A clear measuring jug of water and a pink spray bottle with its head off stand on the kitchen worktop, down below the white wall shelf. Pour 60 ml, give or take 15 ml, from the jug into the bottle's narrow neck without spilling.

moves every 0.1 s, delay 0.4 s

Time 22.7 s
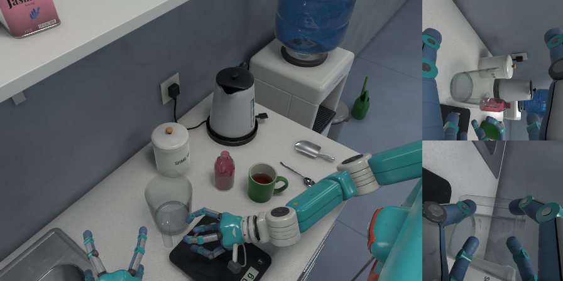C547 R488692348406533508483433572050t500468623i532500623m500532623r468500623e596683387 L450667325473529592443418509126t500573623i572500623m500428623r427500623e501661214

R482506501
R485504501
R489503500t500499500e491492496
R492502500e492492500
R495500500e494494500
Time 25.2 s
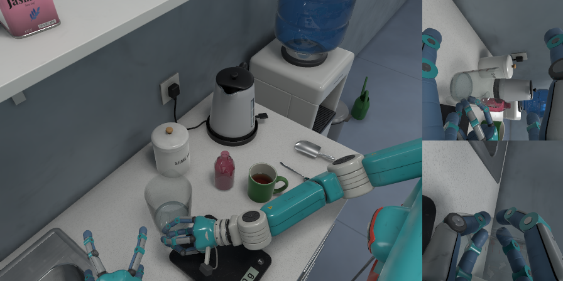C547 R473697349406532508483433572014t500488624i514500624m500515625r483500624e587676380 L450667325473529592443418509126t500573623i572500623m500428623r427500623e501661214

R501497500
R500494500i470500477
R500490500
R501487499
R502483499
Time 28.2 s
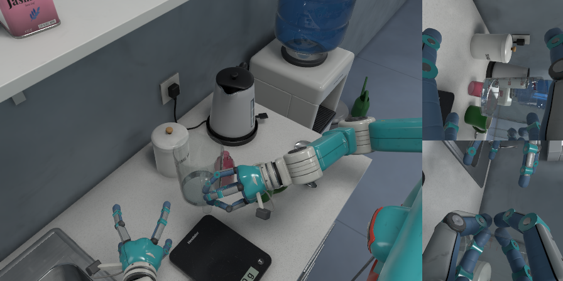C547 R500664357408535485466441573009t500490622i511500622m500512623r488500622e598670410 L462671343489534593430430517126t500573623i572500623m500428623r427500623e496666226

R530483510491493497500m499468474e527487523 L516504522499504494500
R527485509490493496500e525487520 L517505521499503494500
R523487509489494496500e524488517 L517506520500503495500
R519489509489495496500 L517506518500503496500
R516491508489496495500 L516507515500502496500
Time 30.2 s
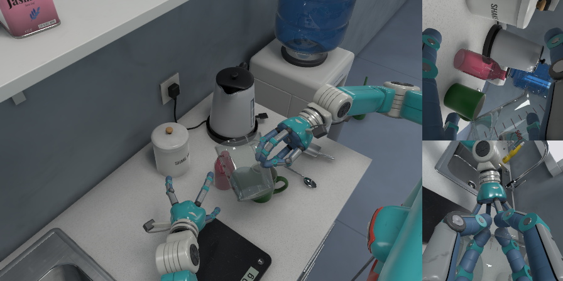C547 R529651371424530442439501579009t500490622i511500622m500512623r488500622e629659434 L486683370509536593419449528126t500573623i572500623m500428623r427500623e497676251

R499503503m499468474 L505502503
R498504504m499468473 L506502504
R498504503499498501500m498468473 L508503505
R499503502499497503500m498468473 L510503505
R499501501499497503500m498468474 L509502504
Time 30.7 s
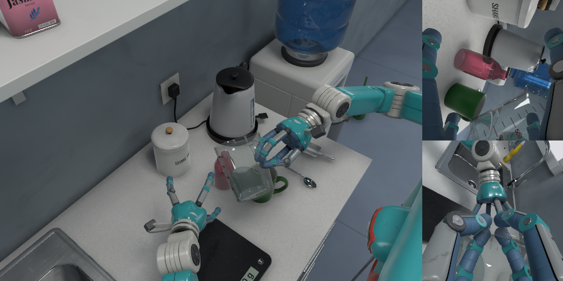C547 R528652371425531442439502579009t500490622i511500622m500512623r488500622e629659434 L487684371509536593419449528126t500573623i572500623m500428623r427500623e498677251

R500499500499496503500m498468474 L508500503
R501499500498496504500m498468474 L507499502
R501499500498497504500m498468474 L506499502
R500498500499497504500i471500478m498468474 Lr498500499
R500498500499496504500m498468474
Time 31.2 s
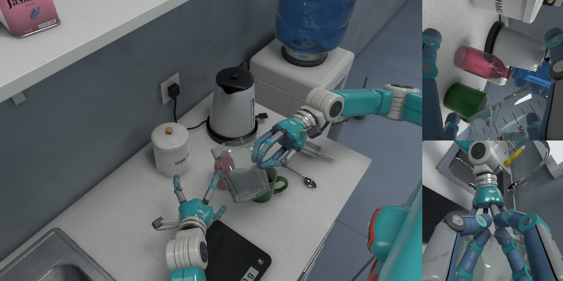C547 R527654373426527438436501577009t500490622i511500622m500512623r488500622e630661433 L491686374509536593419449528126t500573623i572500623m500428623r428500623e499679254

R500498499499496504500m498468474r530500478 Lr496500498
R500498499499497504500m498468474 Lr495500498
Rm498468474
R500498498500498502500m498468474 Lr494500498
Rm498468474
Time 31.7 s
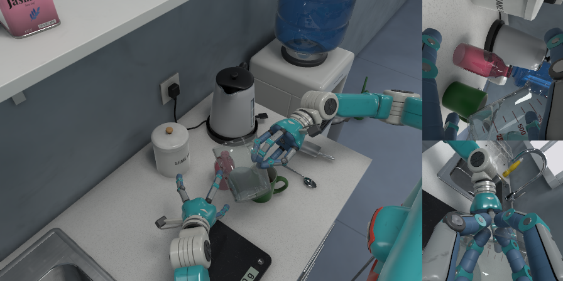C547 R527654373429521433431500572010t500489622i511500622m500512622r488500622e631664432 L492686375509536593419449528126t500573623i572500623m500428623r430500624e500679255

Ri471500478m498468474 Lr494500498
Rt499522485m498468475 Lr494500497
Rt499522485m498468475 Lr493500497
Rt499522485m498468475
R500497499499500501500t499522485m498468475
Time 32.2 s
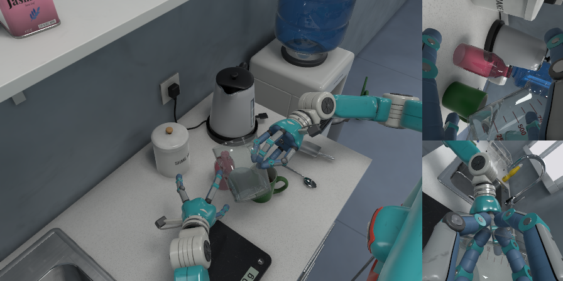C547 R527654373430518430429499571010t500488622i512500622m500512622r488500622e630666430 L492686374509536593418449528126t500573623i572500623m500428623r429500624e500679254

R500497500t499522485m498468475 Lr492500497
R500497500498499500500t499522485m498468475 L503498500
R499497501497499499500t499522485m498468474 Lr493500496
R499497501496500499500t499522485m498469475 L503499499r493500496
R499497501496500499500t499522485m498469475 Lr492500496
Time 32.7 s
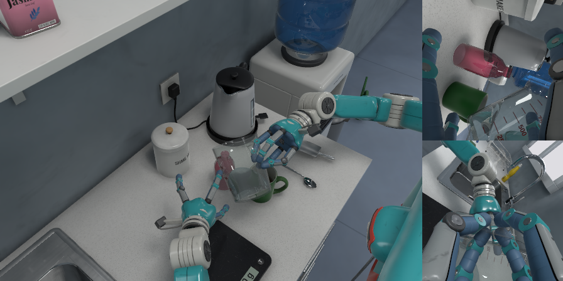C547 R527654373430518431429500571010t500488622i512500622m500512622r488500622e630666430 L492686374509536593418449528126t500573623i572500623m500428623r428500624e500679254

R499497501496499499500t499522485m498468475 L503499499
R499497501496499499500t499522485i471499478m498468475
R499497501496499499500t499522485i471499478m498469475 L503499500r492500496
R499497501496500499500t499522485i471499478m498469475
R499497501496500499500t499522485i471499478m498469475 L503498499
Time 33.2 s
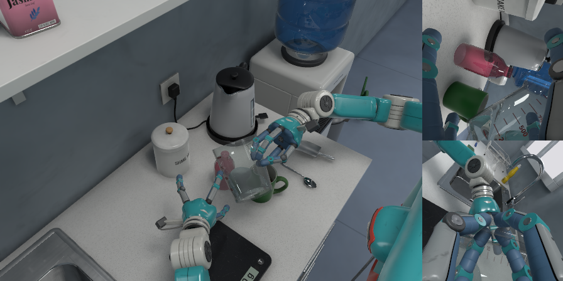C547 R527653375431515430430506571010t500488622i512500622m500512622r488500622e631667430 L493687374509536593418449528126t500573623i572500623m500428623r428500623e500680254

R499497502496499499500t499522485i471499478m498469475r529499479 L503498499r491500496
R499497501496499499500t499522485i471499478m498469475r529499479 L503499500
R499498501497500499500t499522485i471499478m498469475r529499479
R499498501497500499500t499522485i471499478m498469475r529499479
R499498501497499499500i471499478m498469475r529499479
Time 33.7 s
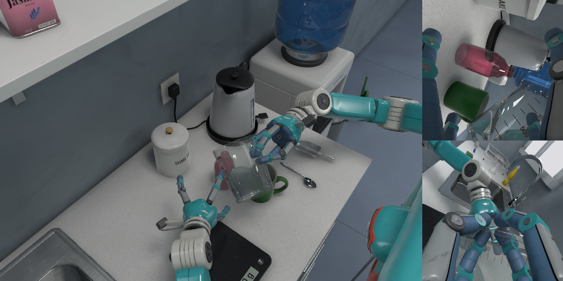C547 R526653376432513428430515570010t500488622i512500622m500512622r488500622e630668429 L493687374509537593418449528126t500573623i572500623m500428623r428500623e501680254

R499498500i471499478m498469475r529499479
R499498499499500500500i471499478m498469475r529499479
Ri471499477m498469475r529499478 Lr491500496
Ri471499477m498469475r529499478
Rt499523484i471499477m498469475r529498478
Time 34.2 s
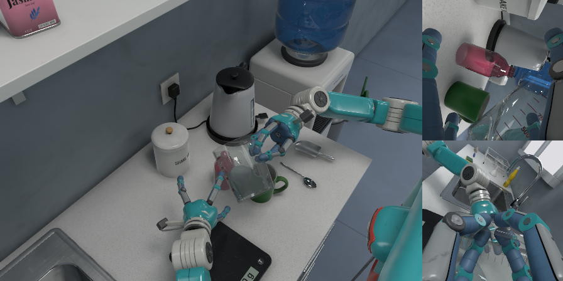C547 R526652377432511427430521568010t500488622i512500622m500512622r488500622e630669428 L493688374509537593418449528126t500573623i572500623m500428623r428500623e501680254

Rt499523484i471498477m498469475r529498478
Rt499523484i471498477m498469475r529498478
Rt499523484i471498477m498469475r529498478
Rt499523484i471498477m498469475r529498478
Rt499523484i471498477m498469475r529498478
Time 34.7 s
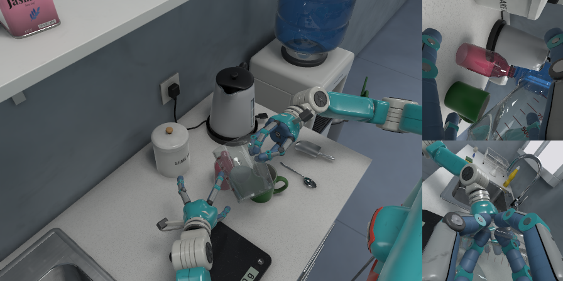C547 R526652377432511427430522568010t500488622i512500622m500512622r488500622e630669429 L493688374509537593418449528126t500573623i572500623m500428623r428500623e501680254

Rt499523484i471498477m498469475r529498478 Lr490500496
Rt499523484i471498477m498469475r529498478
R500498499499499501500t499523484i471498477m498469475r529498478
R499497500498499500500t499523484i471498477m498469475r529498478
R498497501497500499500t499523484i471498477m498469475r529498478 Lr491500495
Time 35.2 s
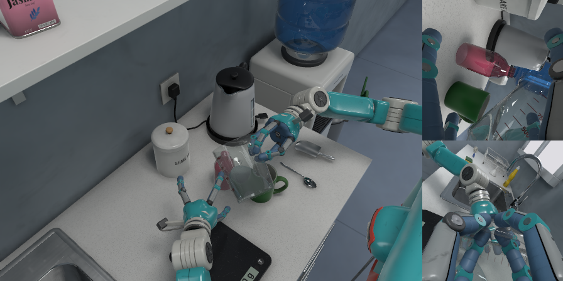C547 R526652377432511427430522568010t500488622i512500622m500512622r488500622e630669429 L493688374509537593418449528126t500573623i572500623m500428623r428500623e501680254

R498497501496500499500t499523484i471498478m498469476r529498479
R498497501496499499500t499523484i471498478m498469476r529498479 Lr491500494
R498497501496499499500t499523484i471498478m498469476r529498479
R498497502497500499500t499523484i471498478m498469476r529498479
R499498502497500499500t499523484i471498478m498469476r529498479
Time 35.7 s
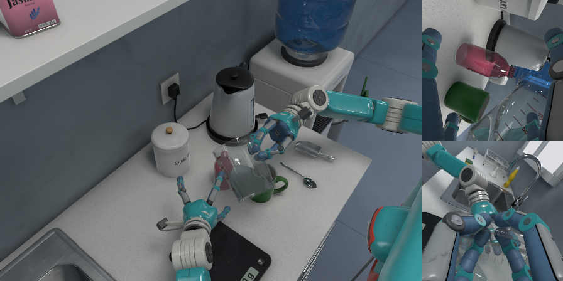C547 R525652378432509427431525568010t500488622i512500622m500512622r488500622e630669428 L493688374509537593418449528126t500573623i572500623m500428623r427500624e501680254

R499497501497500500500t499523484i471498478m498469476r529498479
R499497500497500500500t499523484i471498478m498469476r529497479
R499498500497499500500t499523484i471497478m498469476r529497479
R499498500498499500500t499523484i471497478m498469476r529497479
R499498500498500500500t499523484i471497478m498469476r529497479 Lr492500497
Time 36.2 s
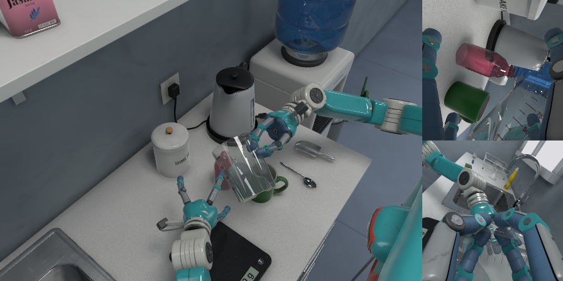C547 R525651380433507426431532565010t500489622i512500622m500512622r488500622e629669428 L493688374509537593418449528126t500573623i572500623m500428623r427500622e501680254

R499498500t499523484i471497478m498469476r529497479
R499498499499500500500t499523484i471497478m498469476r529497479
R499498499t499523484i471497478m498469476r529497479 Lr492500497
Rt499523484i471497478m498469476r529497479 L502496501
R500498499499500501500t499523484i471497478m498469476r529497479
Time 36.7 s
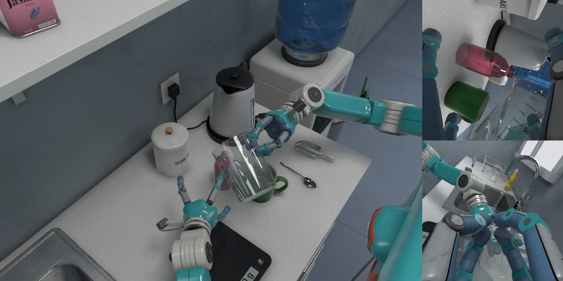C547 R524651381433505426432535564010t500488622i512500622m500512622r488500622e629670427 L493688374509537593418449528126t500573623i572500623m500428623r427500622e501680254

R500497499i471497477m498470476r529497478 Lr492500496
Ri471497477m498470476r529497478
R499498499i471497478m498470477r529497479
R499498499499499500500i471497478m498470477r529497479
Ri471497478m498470477r529497479 Lr492500495
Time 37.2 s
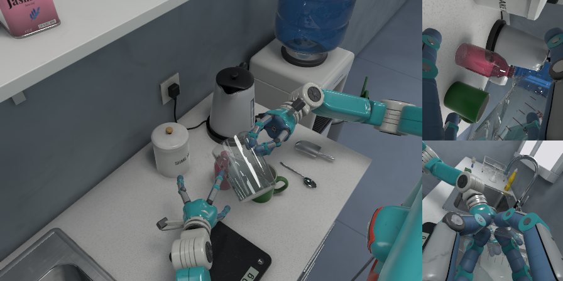C547 R524650381433505426432537564010t500488622i512500622m500512622r488500622e629670427 L493688374509537593418449528126t500573623i572500623m500428623r427500624e501680254

R500497499499500501500i471497478m498470477r529497479 L502496500
Ri471497478m498470477r529497479
Ri471497478m498470477r529497479
R499498499i471497478m498470477r529497479 L502497500
R499498499499500500500i471497478m498470477r529497479
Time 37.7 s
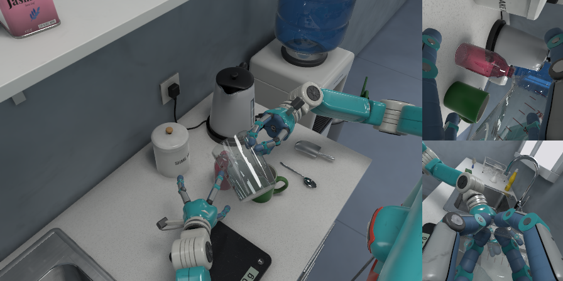C547 R524650382433505426432538563010t500488622i512500622m500512622r488500622e628670427 L493687374509537593418449528126t500573623i572500623m500428623r427500623e501680254

R500497499i471497478m498470477r529497479 L502497501r493500497
R500497499i471497478m498470477r529497479
R500497499499499501500i471497478m498470477r529497479 L502497500
R499498499t499523483i471497478m498470477r529497479 L502497500
Ri471497478m498470477r529496479 L502497500
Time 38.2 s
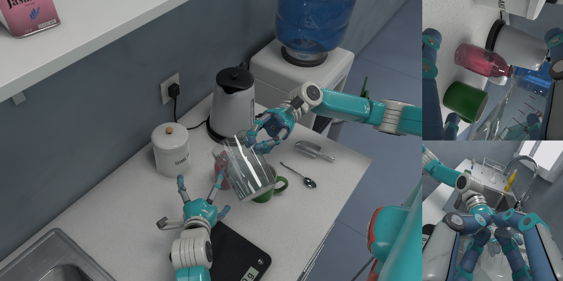C547 R524650382433504426433539563010t500488622i512500622m500512622r488500622e628670427 L493687374509537593418449528126t500573623i572500623m500428623r427500622e500680254

R500498499i471497478m498470477r529496479 Lr494500498
R500497499499500500500i471496478m498470477r529496479
Ri471496478m498470477r529496479 L502497500
Ri471496478m498470477r529496479
R499498499i471496478m498470477r529496479 L502497500
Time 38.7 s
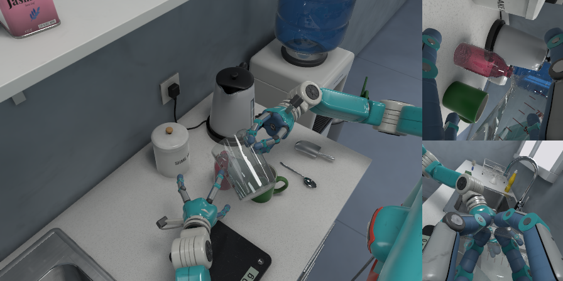C547 R523649382434503425432539562010t500488622i512500622m500512622r488500622e628670427 L493687375509536593418449528126t500573623i572500623m500428623r427500622e500680255

R499498499499500501500i471496478m498470477r529496479
R500497499i472496478m498470477r529496479 L502496500
R500497499t499524483i471496478m498470478r529496479
Rt499524483i471496478m498470478r529496479
R499498499499500500500t499524483i472496478m498470478r529496479
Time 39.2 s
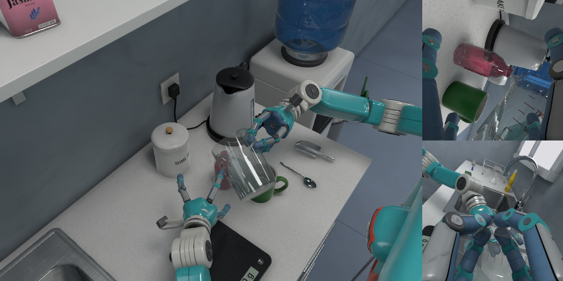C547 R523649383433503425433540562010t500488622i512500622m500512622r488500622e628670427 L493687375509536593418449528126t500573623i572500623m500428623r427500623e500680255

Rt499524483i472496478m498470478r529496479
R499497499t499524483i472496478m498471478r529496479 L502497501
Rt499524483i472496478m498471478r529496479 Le502503502
R500497499499500501500t499524483i472496478m498471478r529496479
R500498499t499524483i472496478m498471478r529496479 L502497500
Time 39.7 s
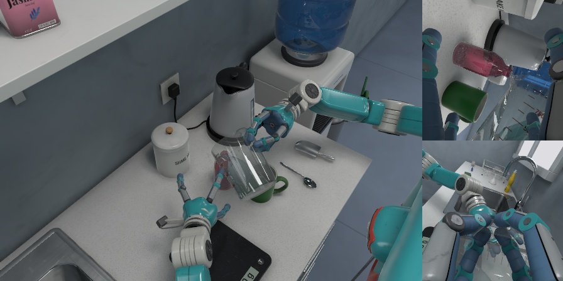C547 R523649383433503426433542562010t500489622i512500622m500512622r488500622e628670427 L493686375509536593418449528126t500573623i572500623m500428623r428500624e500679255

R500497499t499524483i472496478m498471478r529496479
R499497499499499501500t499524483i472496478m498471478r529496479 Lr492500496
Rt499524483i472496478m498471478r529496479
R500498499t499524483i472496478m498471478r529496479 L502497500
Rt499524483i472496478m498471478r529496479
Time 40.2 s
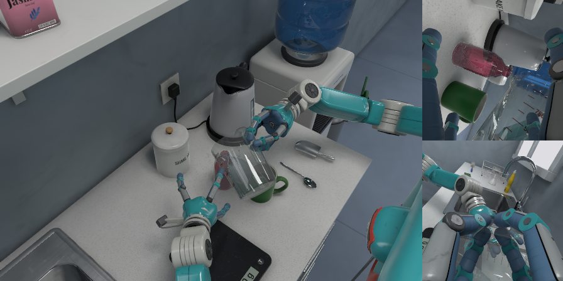C547 R523648384433502426433542561010t500489622i512500622m500512622r488500622e627670427 L493686375509537593418449528126t500573623i572500623m500428623r428500623e501680255

R500499498501500501500t499524483i472496478m498471478r529496479 L502498500
R501500496502500501500t499524483i472496478m498471478r529496479 L503499499
R502501494503500502500t499524483i472496478m498471478r529496479 L503500499
R503502493504500503500t499524483i472496478m498471478r529496479 L503501499
R503503492505500504500i472496478m498471478r529496479 L503502498
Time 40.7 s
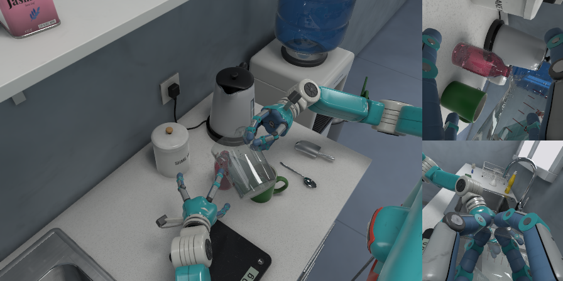C547 R523648384434502425433542561010t500489622i512500622m500512622r488500622e627670427 L493686375509536593418449528126t500573623i572500623m500428623r427500623e501680255

R503503492505500504500t499524483i472496478m498471479r529496479e503500501
R503502493506500504500i472496478m498471478r529495479
R502500494505500503500i472496478m498471479r529495479
Ri472496478m498471479r529495479
Ri472495478m498471479r529495479 L502498500
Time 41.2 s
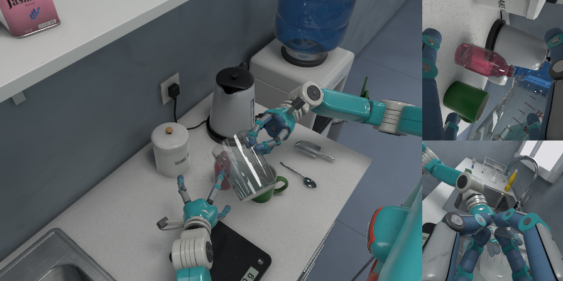C547 R524650381433505426432536564010t500489622i512500622m500512622r488500622e628670427 L493687374509536593418449528126t500573623i572500623m500428623r427500623e501681254

Ri472495478m498471479r529495479
Ri472495478m498471479r529495479 Lr493500497
Rt499524482i472495478m498471479r529495479
Rt499524482i472495478m498471479r529495479
Rt499524482i472495478m498471479r529495479
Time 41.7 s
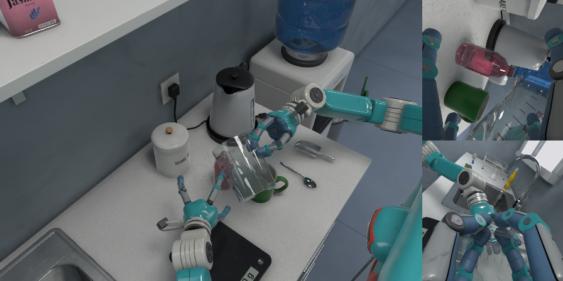C547 R525651380433507426431531566010t500489622i512500622m500512622r488500622e629669428 L493688374509536593419449528126t500573623i572500623m500428623r427500623e501681254

Rt499524482i472495478m498472479r529495479
Rt499524482i472495478m498472479r529495479
Rt499524482i472495478m498472479r529495479 Lr494500497
Rt499524482i472495478m498472479r529495479
Rt499524482i472495478m498472479r529495479
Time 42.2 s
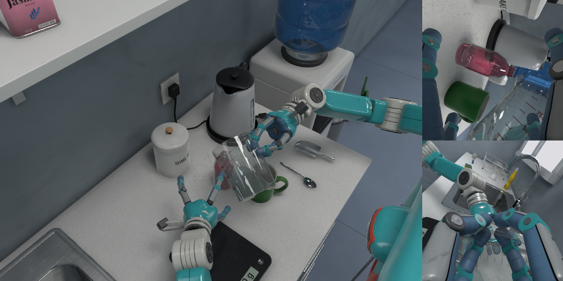C547 R525651380433507426431531566010t500489622i512500622m500512622r488500622e629669428 L493688374509536593418449528126t500573623i572500623m500428623r427500623e501681254

Rt499524482i472495478m498472479r529495479
Rt499524482i472495478m498472479r529495479
Rt499524482i472495478m498472479r529495479
Rt499524482i472495478m498472479r529495479
Rt499524482i472495478m498472479r529495479
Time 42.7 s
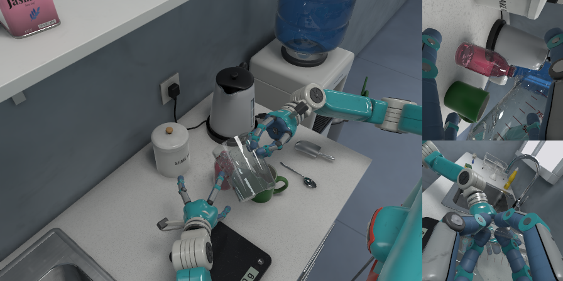C547 R525651380433507426431531566010t500489622i512500622m500512622r488500622e629669428 L493688374509536593418449528126t500573623i572500623m500428623r427500623e501681254

Rt499524482i472495478m498472479r529495479
Rt499524482i472495478m498472479r529495479
Rt499524482i472495478m498472479r529495479
Rt499524482i472495478m498472479r529495479
Rt499524482i472495478m498472480r529495479
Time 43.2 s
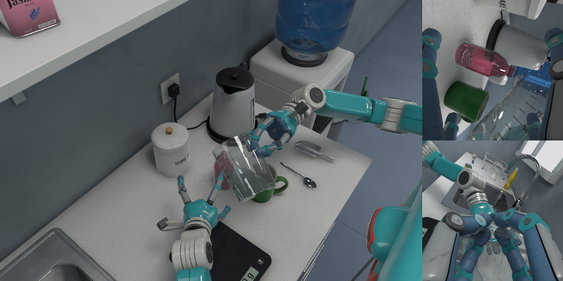C547 R525651380433507426431531566010t500489622i512500622m500512622r488500622e629669428 L493688374509536593418449528126t500573623i572500623m500428623r427500623e501681254

Rt499524482i472495478m498472480r529495479
Rt499524482i472495478m498472480r529495479
Rt499524482i472495478m498472480r529495479
Rt499524482i472495478m498472480r529495479
Rt499524482i472495478m498472480r529494479
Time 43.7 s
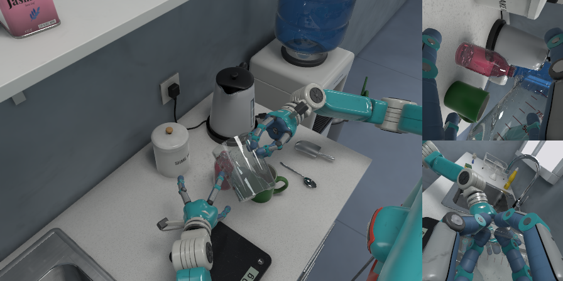C547 R525651380433507426431531566010t500489622i512500622m500512622r488500622e629669428 L493688374509536593418449528126t500573623i572500623m500428623r427500623e501681254

Rt499524482i472495478m498472480r529494479
Rt499524482i472495478m498472480r529494479
Rt499524482i472495478m498472480r529494479
Rt499524482i472495478m498472480r529494479
Rt499524482i472495478m498472480r529494479
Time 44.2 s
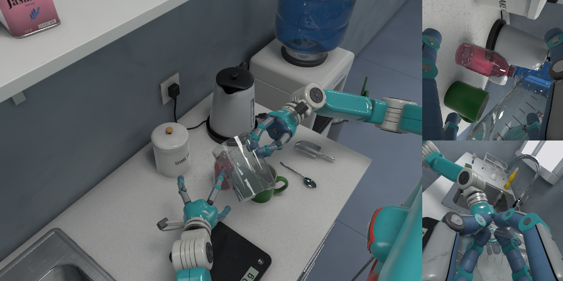C547 R525651380433507426431531566010t500489622i512500622m500512622r488500622e629669428 L493688374509536593418449528126t500573623i572500623m500428623r427500623e501681254

Rt499524482i472494478m498473480r529494479
Rt499524482i472494478m498473480r529494479
Rt499524482i472494478m498473480r529494479
Rt499524482i472494478m498473480r529494479
Rt499524482i472494478m498473480r529494479
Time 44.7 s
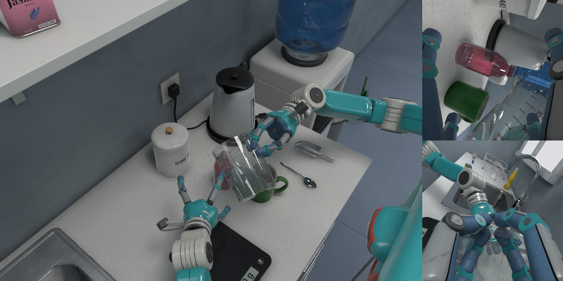C547 R525651380433507426431531566010t500489622i512500622m500512622r488500622e629669428 L493688374509536593418449528126t500573623i572500623m500428623r427500623e501681254

Rt499524482i472494478m498473481r529494480
Rt499524482i472494478m498473481r529494480
Rt499524482i472494478m498473481r529494480
Rt499524482i472494479m498473481r529494480
Rt499524482i472494479m498473481r529494480
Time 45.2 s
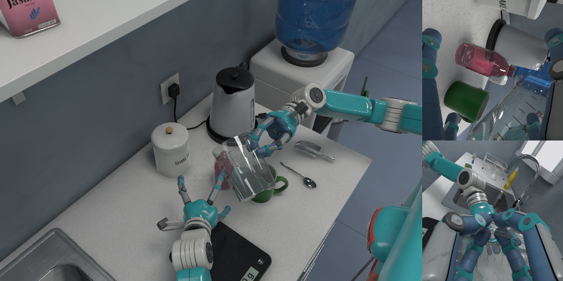C547 R525651380433507426431531566010t500489622i512500622m500512622r488500622e629669428 L493688374509536593418449528126t500573623i572500623m500428623r427500623e501681254

Rt499524482i472494479m498473481r529494480
Rt499524482i472494478m498473481r529494480
Rt499524482i472494478m498473481r529494480
Ri472494478m498473481r529494480
Ri472494478m498473481r529494479
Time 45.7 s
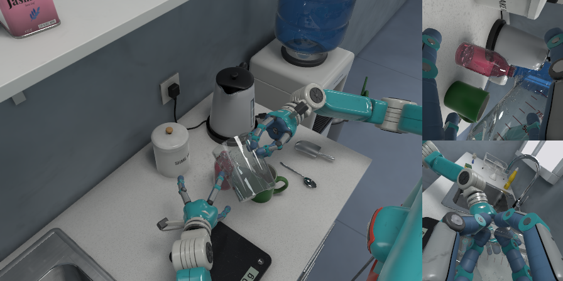C547 R525651380433507426431531566010t500489622i512500622m500512622r488500622e629669428 L493688374509536593418449528126t500573623i572500623m500428623r427500623e501681254

Ri472494478m498473481r529494479
Ri472494478m498473481r529494479
Ri472494478m498473481r528494479
Ri472494478m498473481r528494479
Ri472494478m498473481r528494479
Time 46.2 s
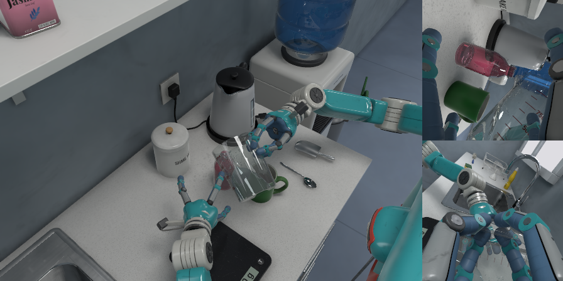C547 R525651380433507426431531566010t500489622i512500622m500512622r488500622e629669428 L493688374509536593418449528126t500573623i572500623m500428623r427500623e501681254

Ri472494478m498473481r528494479
Ri472494478m498473481r528494479
Ri472494478m498473481r528494479
Ri472494478m498474481r528494479
Ri472494478m498474481r528493479
